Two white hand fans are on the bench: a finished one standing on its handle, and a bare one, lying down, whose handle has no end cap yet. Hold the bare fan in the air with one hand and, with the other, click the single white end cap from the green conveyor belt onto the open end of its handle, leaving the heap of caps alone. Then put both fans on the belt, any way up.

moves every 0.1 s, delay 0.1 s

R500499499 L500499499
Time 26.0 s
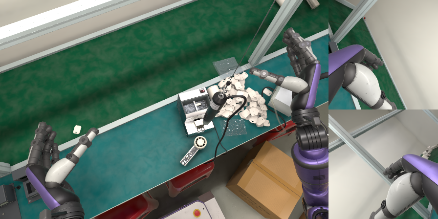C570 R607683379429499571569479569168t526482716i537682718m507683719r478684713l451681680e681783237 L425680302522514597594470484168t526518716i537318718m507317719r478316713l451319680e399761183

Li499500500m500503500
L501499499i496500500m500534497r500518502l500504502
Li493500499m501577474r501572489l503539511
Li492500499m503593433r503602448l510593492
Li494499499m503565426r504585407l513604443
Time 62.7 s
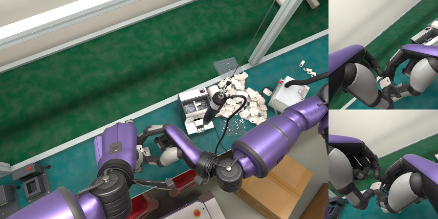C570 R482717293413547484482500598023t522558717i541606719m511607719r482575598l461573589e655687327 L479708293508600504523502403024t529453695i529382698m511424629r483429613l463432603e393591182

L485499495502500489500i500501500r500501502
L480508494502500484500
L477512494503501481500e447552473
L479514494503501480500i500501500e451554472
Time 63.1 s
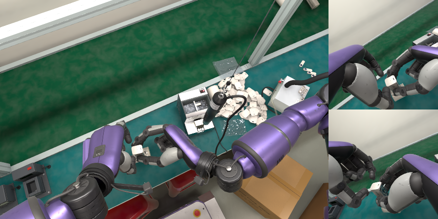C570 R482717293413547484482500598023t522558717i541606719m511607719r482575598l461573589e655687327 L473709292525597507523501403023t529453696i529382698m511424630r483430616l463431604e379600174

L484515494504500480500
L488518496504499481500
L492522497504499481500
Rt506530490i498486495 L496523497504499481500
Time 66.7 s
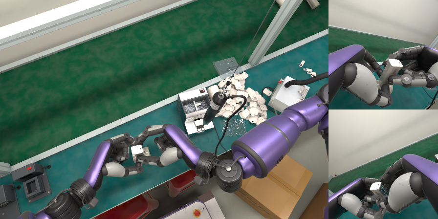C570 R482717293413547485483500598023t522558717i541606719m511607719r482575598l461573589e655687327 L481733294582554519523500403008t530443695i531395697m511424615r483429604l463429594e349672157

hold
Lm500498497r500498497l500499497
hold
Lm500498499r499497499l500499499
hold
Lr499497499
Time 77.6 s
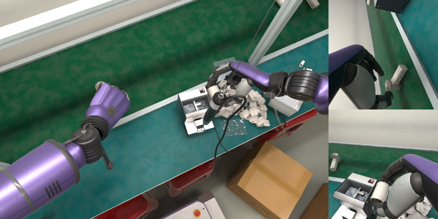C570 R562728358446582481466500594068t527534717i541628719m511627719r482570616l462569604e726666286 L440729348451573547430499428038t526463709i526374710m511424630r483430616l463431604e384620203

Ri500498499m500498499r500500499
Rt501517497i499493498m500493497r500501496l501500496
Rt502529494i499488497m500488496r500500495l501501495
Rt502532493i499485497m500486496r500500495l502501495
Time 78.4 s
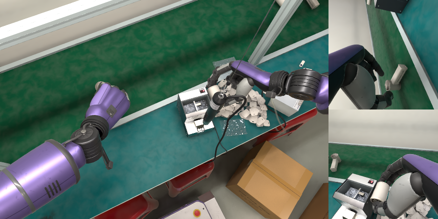C570 R562726358446582481466500594062t526536717i542624719m511625719r483571608l463570597e727666286 L440729348451573547430499428038t526463709i526374710m511424630r483430616l463431604e384620203

R501478510500500500500r500501495l500501496
R495483523e480487521
R488489536t503532493r499501496l500501496
R484493543500501500500
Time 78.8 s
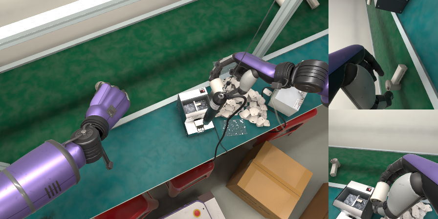C570 R563717364446582481467500594062t526536717i542624719m511625719r483572602l462571592e725663287 L440729348451573547430499428038t526463709i526374710m511424630r483430616l463431604e384620203

R480498544501504500500r499502497l500502498
R476500542502508501500e462489533
R472501538502511501500m499484496r500503499
R468502535503514500500
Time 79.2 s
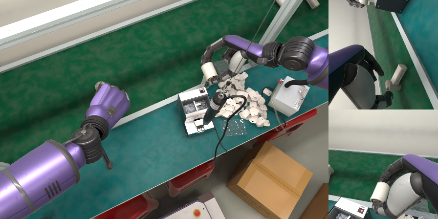C570 R554716382446582480469502595062t526536717i542624719m511625719r482573598l461574589e712658300 L440729348451573547430500428038t526463709i526374710m511424630r483430616l463431604e384620202

R465504531503517500500
R464505528503518500500e451492531
R468507523504515500500e452495528
R476510517504512500500e461500522
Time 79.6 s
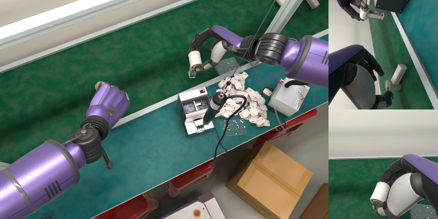C570 R539718398443582491489503599062t526536717i541624719m511624719r483575598l461574589e695654311 L440730348451573547430499428038t526463709i526374710m511424630r483430616l463431604e384620202

R487516509502508500500
R495514504502504501500
R500512500
R501511498
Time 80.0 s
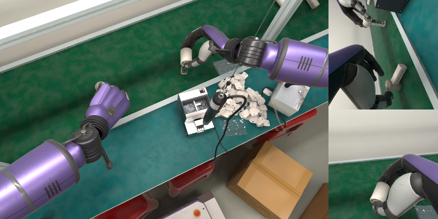C570 R531724404443582499500501600062t526536717i541624719m511624719r483575598l461574589e686654316 L440730348451573547430499428038t526463709i526374710m511424630r483430616l463431604e384620202

R501509498
hold
hold
hold
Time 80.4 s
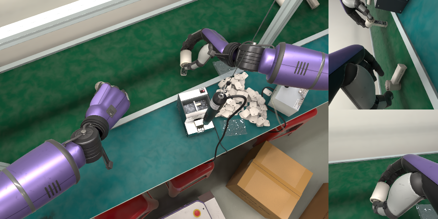C570 R532728404442582500501500600062t527536717i541624719m511624719r483575598l461574589e687656316 L440730348451573547430499428038t526463709i526374710m511424630r483430616l463431604e384620203

hold
Rt504533493r499501499
hold
hold
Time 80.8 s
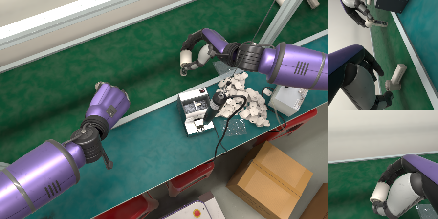C570 R532728404443582500501500600062t527536717i541624719m511624719r483575598l461574589e687656316 L440729348451573547430499428038t526463709i526374710m511424630r483430616l463431604e384620203

hold
hold
hold
hold
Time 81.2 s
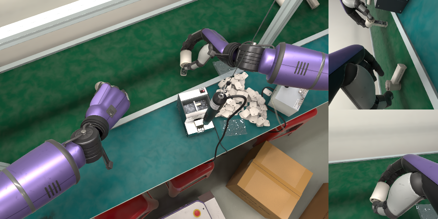C570 R532728404443582500501500600062t527536717i542625719m511624719r482575598l461574589e687656316 L440729348451573547430499428038t526463709i526374710m511424630r483430616l463431604e384620203

R500499499t502523496i499489498m500489497
Rt501507499i500497499m500497499l501500500
Rt500499500i500501500m500501500l500500501
Rt500498500i500502500m500502500l500500501
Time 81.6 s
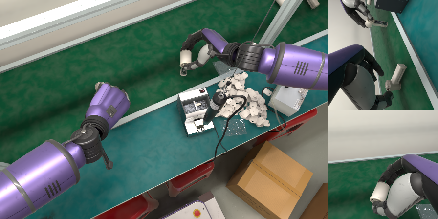C570 R531728404443582500501500600063t527536717i542625719m511624719r482575598l461574589e687656316 L440729348451573547430499428038t526463709i526374710m511424630r483430616l463431604e384619203

Rt500497500i500503500m500503500l501500500
Rt500496500i500505500m500505500r500499501l501500500
Rt499488500i500513500m500514500r500500505l500500504
Rt499483500i500518500m500519500r500496510l501497506
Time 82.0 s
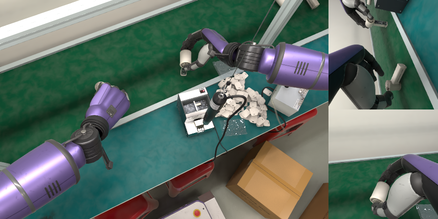C570 R531728404443582500501500600073t527531718i542630719m511630720r482575598l461574589e687656316 L440729348451573547430499428038t526463709i526374710m511424630r483430616l463431604e384620203

Rt499488500r500498506l502495510
Rt500494500r500497509l501498506
Rr500498509l500501505
Rl501500503
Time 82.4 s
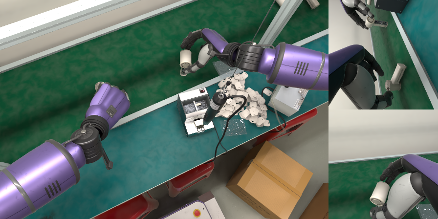C570 R531728404443582500501500600104t526517718i542647719m511647719r482571610l462570599e687656316 L440729348451573547430499428038t526463709i526374710m511424630r483430616l463431604e384620203

Rl501500502
Rl501499502
Rl501499502
hold
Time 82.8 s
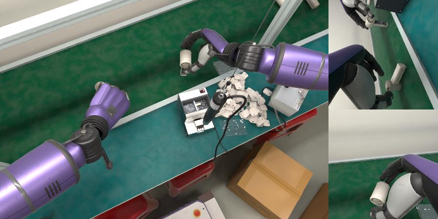C570 R532728404443582500501500600105t526516718i542647719m511647719r482570615l462570602e687656316 L440729348451573547430499428038t526463709i526374710m511424630r483430616l463431604e384620203

R502497499l501499501
R505492499l501499501
R509485498
R512478498e499492499
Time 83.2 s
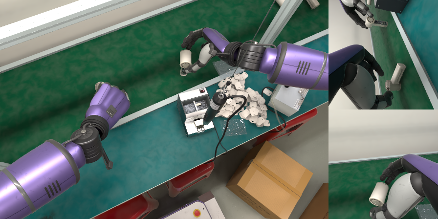C570 R533726404442582500501500600105t526516718i542647719m511647719r482570615l463568604e687656316 L440730348451573547430499428038t526463709i526374710m511424630r483430616l463431604e384620203

R515473498
R516469496
R514467492
R511469489
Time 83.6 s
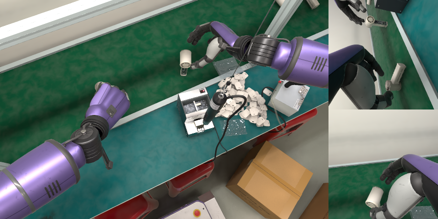C570 R539714403442582501501499600105t526516718i542647719m511647719r482570615l463568604e693653312 L440729348451574547430499428038t526463709i526374710m511424630r483430616l463431604e384619202

R507472487e497491500
R505480489e493490502
R503486493e492496504
R502494496e490499506
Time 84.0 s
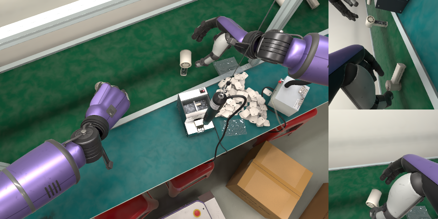C570 R542704398442582501501499600105t526516718i542647719m511647719r482570615l463568604e697649309 L440729348451573547430499428038t526463709i526374710m511424630r483430616l463431604e384619203

Re489500507
hold
hold
hold
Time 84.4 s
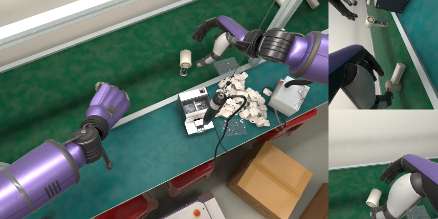C570 R542703398443582500501500600105t526516718i542647719m511647719r482570615l463568604e697648309 L440729348451573547430499428038t526463709i526374710m511424630r483430616l463431604e384619203

hold
hold
hold
hold
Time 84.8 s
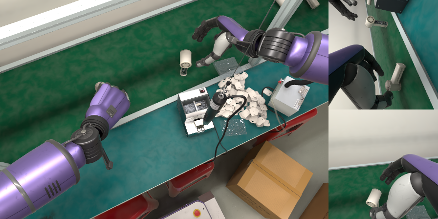C570 R542703398443582500501500600105t526516718i542647719m511647719r482570615l463568604e697648309 L440729348451573547430499428038t526463709i526374710m511424630r483430616l463431604e384619203

hold
hold
hold
hold
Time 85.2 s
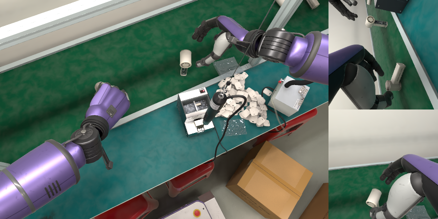C570 R542703398443582500501500600105t526516718i542647719m511647719r482570615l463568604e697648309 L440729348451573547430499428038t526463709i526374710m511424630r483430616l463431604e384619203

hold
hold
hold
hold
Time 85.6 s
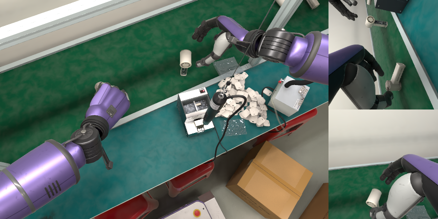C570 R542703398443582500501500600105t526516718i542647719m511647719r482570615l463568604e697648309 L440729348451573547430499428038t526463709i526374710m511424630r483430616l463431604e384619203

hold
hold
hold
hold
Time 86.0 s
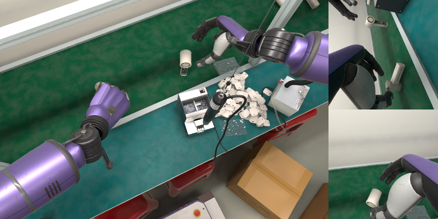C570 R542703398443582500501500600105t526516718i542647719m511647719r482570615l463568604e697648309 L440729348451573547430499428038t526463709i526374710m511424630r483430616l463431604e384619203

hold
hold
hold
hold
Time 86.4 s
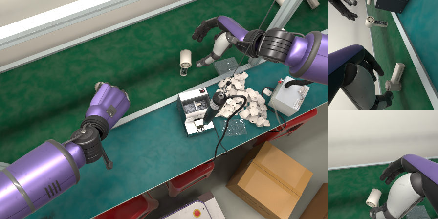C570 R542703398443582500501500600105t526516718i542647719m511647719r482570615l463568604e697648309 L440729348451573547430499428038t526463709i526374710m511424630r483430616l463431604e384619203

done
